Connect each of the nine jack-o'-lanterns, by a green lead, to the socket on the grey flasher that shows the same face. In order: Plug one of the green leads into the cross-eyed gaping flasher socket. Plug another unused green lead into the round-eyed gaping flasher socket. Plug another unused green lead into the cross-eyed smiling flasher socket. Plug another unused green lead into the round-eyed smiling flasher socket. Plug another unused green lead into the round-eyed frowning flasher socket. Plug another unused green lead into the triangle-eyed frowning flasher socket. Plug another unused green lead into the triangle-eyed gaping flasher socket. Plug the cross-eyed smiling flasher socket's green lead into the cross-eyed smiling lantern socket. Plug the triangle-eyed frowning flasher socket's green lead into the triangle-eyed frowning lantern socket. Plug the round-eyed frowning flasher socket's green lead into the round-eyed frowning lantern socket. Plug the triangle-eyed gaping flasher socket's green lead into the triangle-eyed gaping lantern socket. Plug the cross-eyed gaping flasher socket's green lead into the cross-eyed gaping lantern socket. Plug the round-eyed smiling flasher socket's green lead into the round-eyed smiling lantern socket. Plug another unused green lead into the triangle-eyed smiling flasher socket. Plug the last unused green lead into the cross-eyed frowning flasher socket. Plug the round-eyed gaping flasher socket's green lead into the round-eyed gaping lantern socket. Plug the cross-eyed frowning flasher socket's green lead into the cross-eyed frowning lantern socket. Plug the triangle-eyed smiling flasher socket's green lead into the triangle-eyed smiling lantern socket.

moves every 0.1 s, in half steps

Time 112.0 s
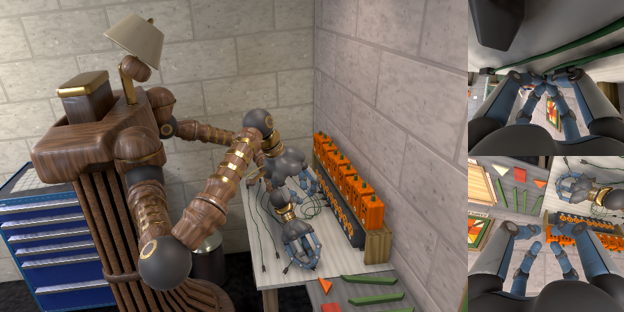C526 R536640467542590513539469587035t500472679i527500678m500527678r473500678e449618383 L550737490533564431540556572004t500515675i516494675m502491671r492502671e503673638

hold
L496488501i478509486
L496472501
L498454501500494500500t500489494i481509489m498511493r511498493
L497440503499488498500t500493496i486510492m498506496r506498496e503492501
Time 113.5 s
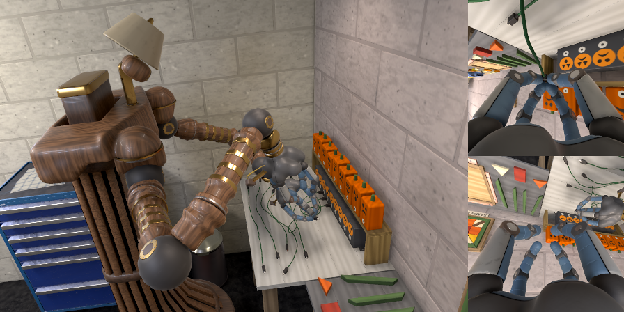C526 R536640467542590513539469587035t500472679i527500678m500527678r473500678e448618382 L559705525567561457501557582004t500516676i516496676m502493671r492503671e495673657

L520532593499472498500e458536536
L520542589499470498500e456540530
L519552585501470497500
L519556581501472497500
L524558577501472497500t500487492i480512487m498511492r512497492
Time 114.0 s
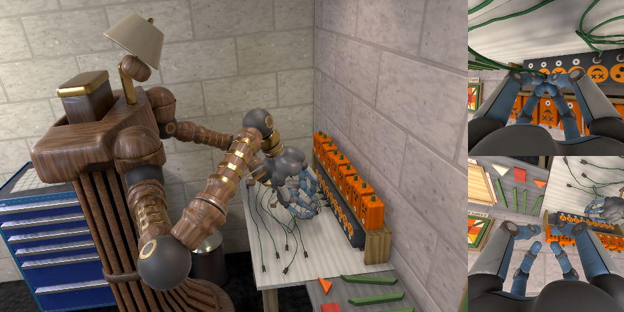C526 R536640467542590513539469587035t500472679i527500678m500527678r473500678e448618382 L566718550577559476480558579004t500516676i516496676m502493671r492503671e482685666

L530558570501472497500t500489494i483512490m498509495r509497495e469536504
L536550559501474497500t500487493i478504487m498511493r512497493e483526494
L541542548501478497500t500488493i480504488m498510494r511497493
L543532532501482497500t500486492i478504486m498512492r513497491
L543520517501486497500t500485491i475505484m498515490r516497489
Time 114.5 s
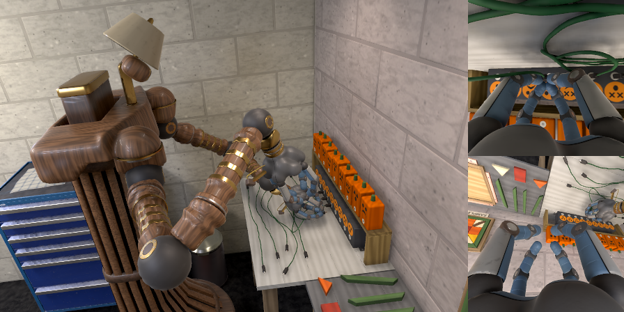C526 R536640467542590513539469587035t500472679i527500678m500527678r473500678e448618382 L578731563582557493466558574004t500515676i516494676m502492672r492503672e477693664

L535512507
L525506503500498500500t500485491
L512500504t500487493i479506487m498513492r513497492
Lt500491495i484506491m498508496r508497496
Lr508497495
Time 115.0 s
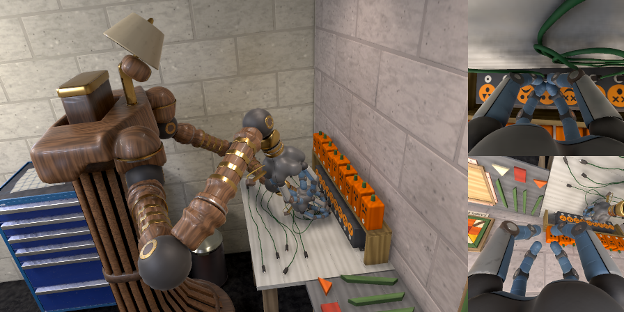C526 R536640467542590513539469587035t500472679i527500678m500527678r473500678e448618382 L582732564582557495464558573004t500515676i516494677m502492673r492503673e479693661

Lt500490495i483506490
Lt500490494m498509494
hold
hold
L508498503500498504500
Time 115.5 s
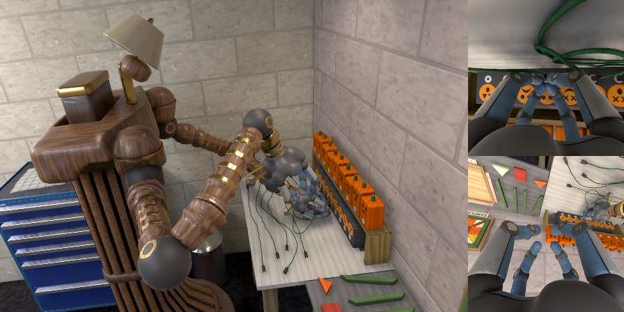C526 R536640467542590513539469587035t500472679i527500678m500527678r473500678e448618382 L583732564581558495464558573004t500515676i516494677m502492673r492502673e479693661

L518496501499498509500e525480492
L518494501
L513496501
L510498504
L509498505
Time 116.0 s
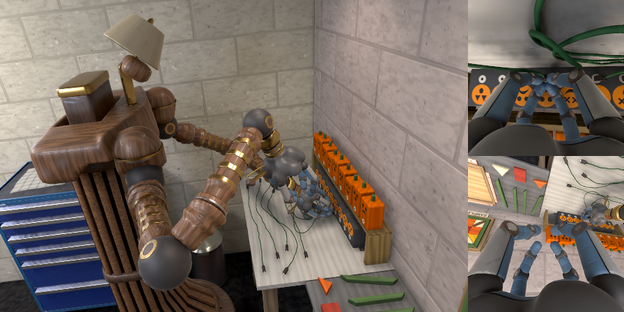C526 R536640467542590513539469587035t500472679i527500678m500527678r473500678e448618382 L587732564579561495461557573004t500515676i516494677m502492673r492503673e483690660

L510498504t500488494i481506489m498510494r511497494
L515500505500500500500t500486492i478506486m498513491r513497491
L521500504t500485491i475506484m498516490r516498489
L525502507t500484490i474506483m498517488r517498488
L518502508
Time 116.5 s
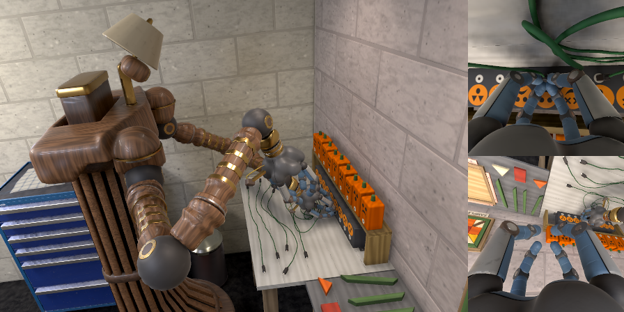C526 R536640467542590513539469587035t500472679i527500678m500527678r473500678e449618383 L589732564579562495461556573003t500515676i516495676m502492672r493503672e484689659

hold
hold
L506500504
L499498503
L494498502
L492498501
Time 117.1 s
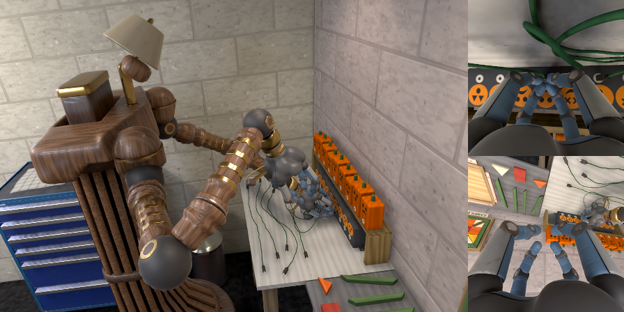C526 R537640467542590513539469587035t500472679i527500678m500527678r473500678e449618383 L589732564579561495461556573003t500515676i516494676m502492672r493503672e483690659

L492498501
Lt500489494i481506489m498510494r510497494
Lt500488493i480506488m498511493r511497493
Lt500485492i477506486m498514491r514497491
Lt500485491i476504485m498515490r515497490
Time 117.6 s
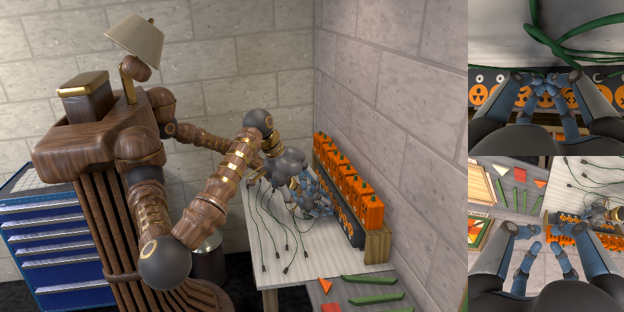C526 R536640467542590513539469587035t500472679i527500678m500527678r473500678e448618382 L588732564579561495461556573003t500515677i516494677m502492673r492502673e483690659

L498498501t500491494i483504490m498508495r508497495
L500498500t500503499i499504497m498493502r493498502
Lt500511502i510504502m498482506r482498506
Lt500512502i512504502m499482506r482498506
L494496502t500511503i512505503r485499505
L495490504t500507502i506504502m500491503r486498505
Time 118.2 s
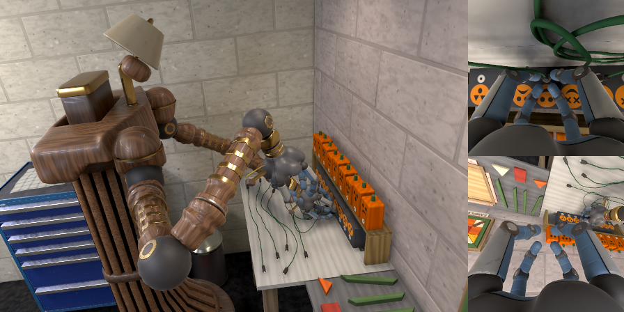C526 R536640467542590513539469587035t500472679i527500678m500527678r473500678e448618382 L588732564579561495461556573030t500527679i527498679m501477677r481502676e483690659

L491482504i501502500m499493502r486498504e504490505
L483472500t500499500m499494502r487497505e504486509
L469464497500506500500t500497499m499499501r489497504
L459460495500512500500i499500500m500501500
L454462493498520501500m500502499r503501499
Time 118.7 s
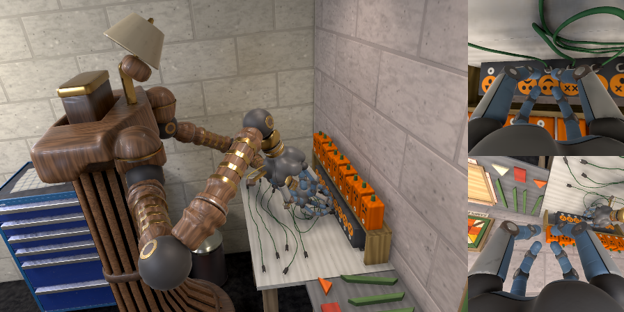C526 R536640467542590513539469587035t500472679i527500678m500527678r473500678e448618382 L582724563579561492464557574037t500528679i528500679m500471680r466499681e482687663

L451468490499530503500m500502499r506501498
L450474488501536502500e487464553
L452478483500538500500e490458551
L453484474498538501500e493458542
L456488466499538503500
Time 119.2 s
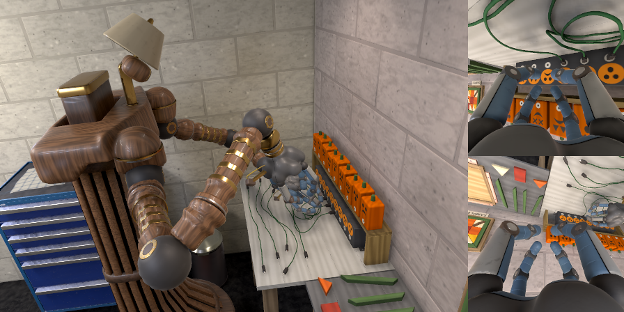C526 R536640467542590513539469587035t500472679i527500678m500527678r473500678e448618382 L568718557572561467489556582035t500527679i528500679m500473679r472500679e478678676

L461490462499538503500
L466494458499538503500
L469496454499538503500
L473498453499538503500
L474500450501538502500
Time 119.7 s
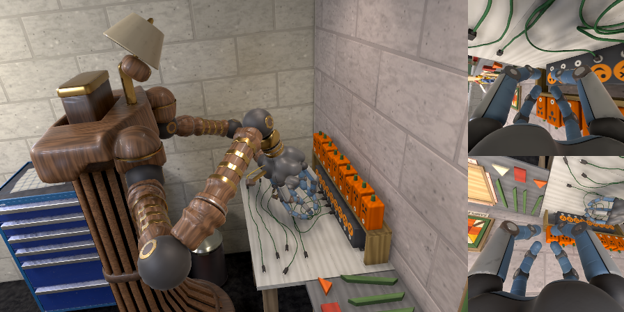C526 R536640467542590513539469587035t500472679i527500678m500527678r473500678e448618382 L559716544555563445517556581035t500527679i528500679m500473679r472500679e483665680

L477502449501538502500
L479502448499538503500
L480504450499538503500e559398464
L480506450501538502500
L483506451501536502500
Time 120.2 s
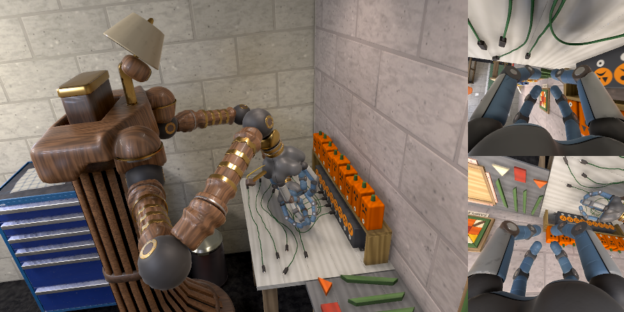C526 R536640467542590513539469587035t500472679i527500678m500527678r473500678e448618382 L552718528531564430543556570035t500527679i528500679m500473679r472500679e497642672

L488504464500528500500
L493502477500518500500
L491504482501514502500e532418440
Re505502502 L494502485500512500500e527430439
L498504484499510498500e514484471
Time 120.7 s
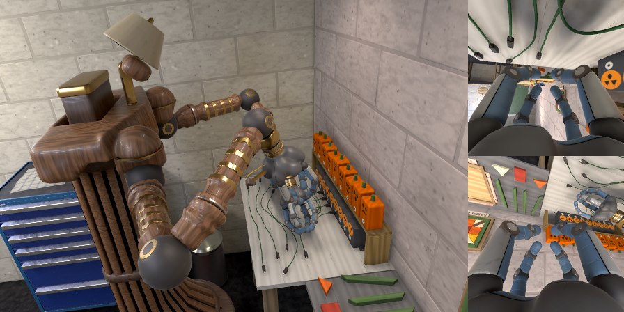C526 R536640467542590513539469587035t500472679i527500678m500527678r473500678e448618382 L550720521517564425555557561035t500527679i528500679m500473679r472500679e507619656

L494506481502512499500e503556501
L488512475501520502500e493608516
L490514470501524502500e491626506
L492514469500524500500e494612490
L495516472500520500500e497584477
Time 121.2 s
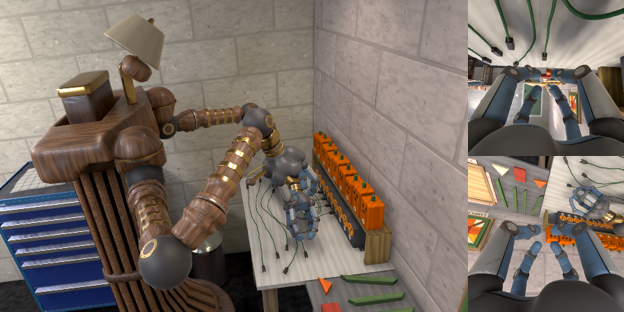C526 R536640468542590513539469587035t500472679i527500678m500527678r473500678e448618382 L549723513503565424565556551035t500527679i528500679m500473679r472500679e506641656

L495520476498514501500e501556476
L498518484500508500500e504534477
L499508492499504498500e501522487
L497500499
hold
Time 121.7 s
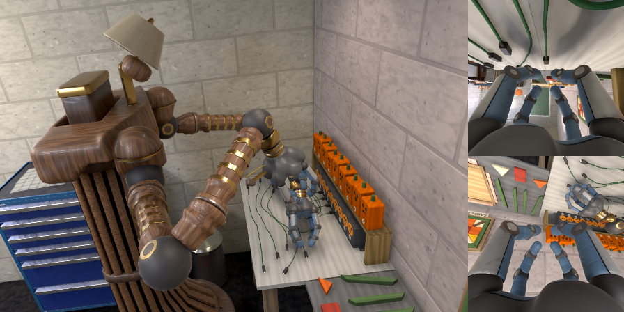C526 R536640467542590513539469587035t500472679i527500678m500527678r473500678e448618382 L548727509497564423569556545035t500527679i528500679m500473679r472500679e506649652

hold
hold
L497512497500498500500
L497524493500496500500
L497530493500496500500
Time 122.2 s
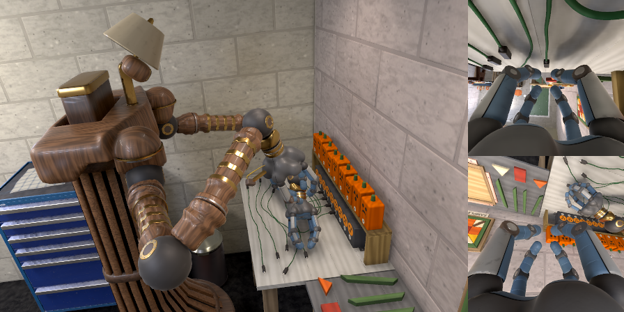C526 R536640467542590513539469587035t500472679i527500678m500527678r473500678e448618382 L548730508498564424569556546035t500527679i528500679m500473679r472500679e507650651

L498528494500496500500
L497526497
L498520501t500497500i497500500m500503500r503500500e501510491
L498514501t500492500i491500500m500508500r509500500e501510491
L496512501t500497501i497501500m500504500r504500500
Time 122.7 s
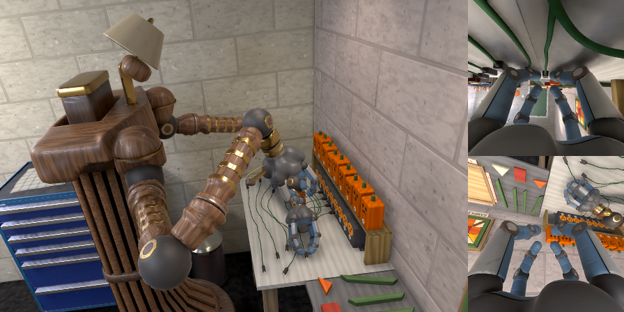C526 R536640467542590513539469587035t500472679i527500678m500527678r473500678e449618382 L548736507500564424568557547027t500522678i524497679m500475679r475500679e507653649

L497510499t500496498i491503496m500510495r510500495
L497508499t500489494i481503490m500520489r520500489
Lt500483490i472504483m500528482r529500482
Lt500484491m500523486
Lm499516490r516499490
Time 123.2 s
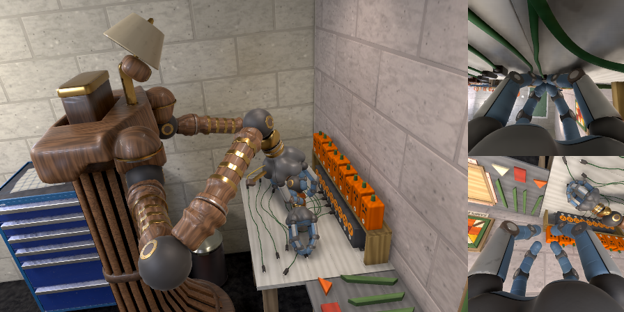C526 R536640467542590513539469587035t500472679i527500678m500527678r473500678e448618382 L548737507499565424568556547004t500515675i515493676m501491672r492502672e506654649

Lr515498490
hold
hold
L498488501
L498474501500498500500
L498460501499490498500t500488493i479507487m499513492r513498492
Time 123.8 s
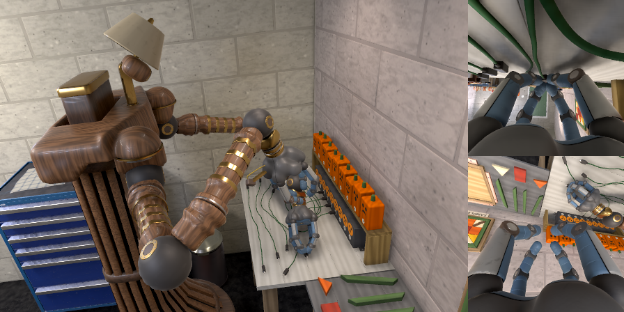C526 R536640467542590513539469587035t500472679i527500678m500527678r473500678e448618382 L548735507500565424567557548004t500515675i515493676m501491672r492502672e507652650

L496454501499484498500t500492495i484507491m499508495r508498495e516426498
L496460501500484500500t500490495i483506490m499509495r509498495
L496470501500486500500m499509494r509498494e510442494
L497474503497488499500t500488493i480506487m499512492r512498492
L497474503497488499500t500491495i484506491m499508495r508498495e506450493
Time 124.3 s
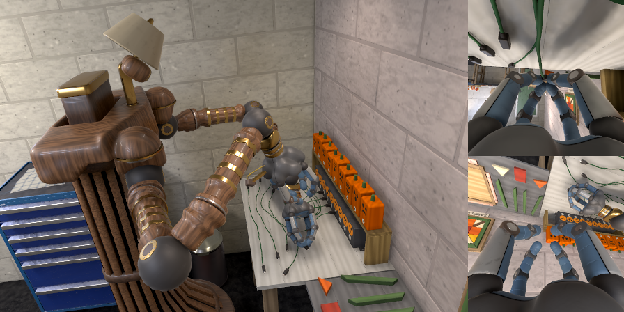C526 R536640467542590513539469587035t500472679i527500678m500527678r473500678e448618382 L548726507511564424561556556004t500515676i516494676m501491672r491502673e510632649

Re507506501 L495474504500488500500e504462494
L493470503500486500500t500491494i483506490r509498494e492514518
L495464504498482501500t500491495r508498495e480558542
L497464508498480501500t500489493i480506488m499511493r511498493e476576542
L503456514499476498500t500490495i483506490m499509495r509498495e475568536
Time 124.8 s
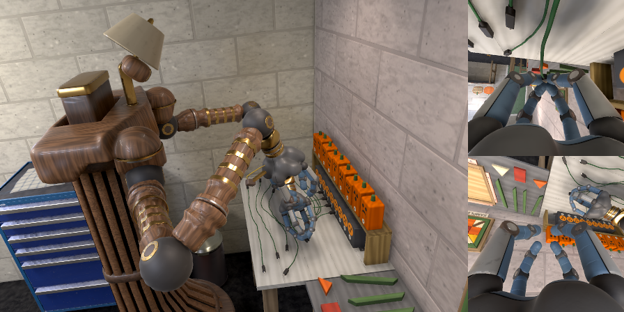C526 R536640467542590513539469587035t500472679i527500678m500527678r473500678e449619383 L548717508522563426551557564004t500515676i516494676m501491672r491502673e507638656

L509452522499470496500t500488493i480506488m499512493r512498493e473564535
L514456535497466497500t500486492i478506486m499514491r514498491
L519472548497464497500t500484490i475506483m499517488r517498488
L524492555499464496500
L525508557499464498500
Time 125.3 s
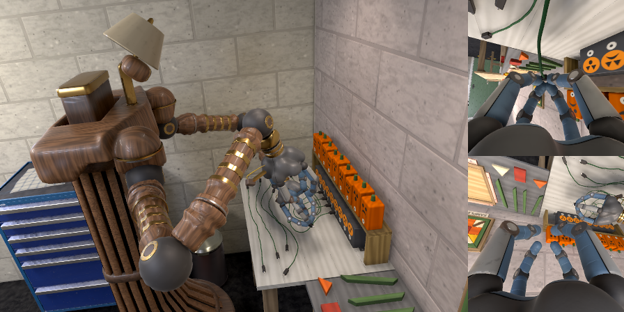C526 R536640467542590513539469587035t500472679i527500678m500527678r473500678e449619383 L554708519546562436530557577003t500515676i515493676m501492672r492502673e498656665

L525520557497464499500i475507484
L524528555499464496500
L523534551500464496500e468570496
L519538548499464498500e472564490
L520542546499464498500e474564483
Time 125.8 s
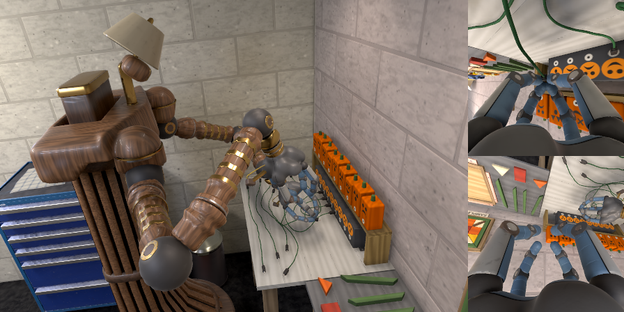C526 R536640467542590513539469587035t500472679i527500678m500527678r473500678e449619383 L563715535566560455503558581003t500515676i515493676m501492672r492503673e488675667

L522544543501464497500e477564475
L525546540501464497500e481558469
L529544536501464497500e487552462
L534540532501466497500e496542457
L538534524501468497500
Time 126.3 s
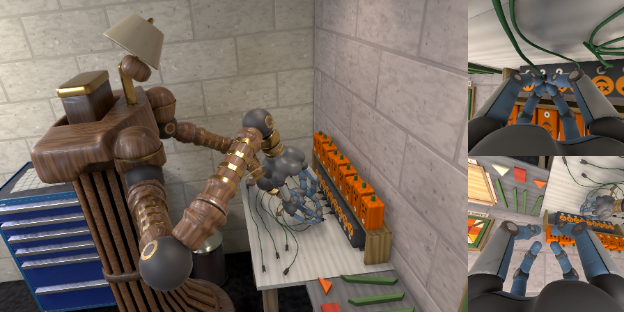C526 R536640467542590513539469587035t500472679i527500678m500527678r473500678e449619383 L572727546579558479477559578003t500515676i515493676m501492672r492503673e483689660

L536526516504472499500
L533522508504478499500
L532516504501486497500
L529510501500494500500t500486492i478507486m499514491r514497491
L520504503500498500500t500490494i483507490m499509495r509497495
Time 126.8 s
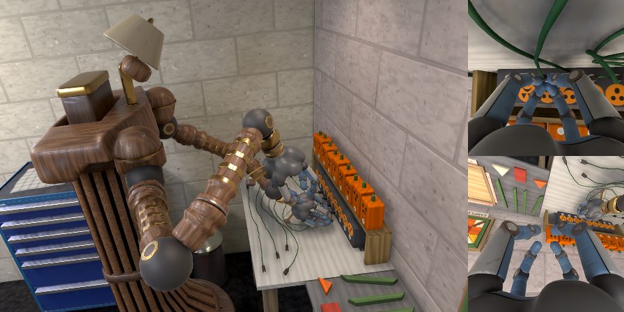C526 R536640467542590513539469587035t500472679i527500678m500527678r473500678e449619383 L582732549582558494464558573003t500515676i515493676m501492672r492503673e485694650

L509502501
hold
hold
hold
hold
L508496503500500504500
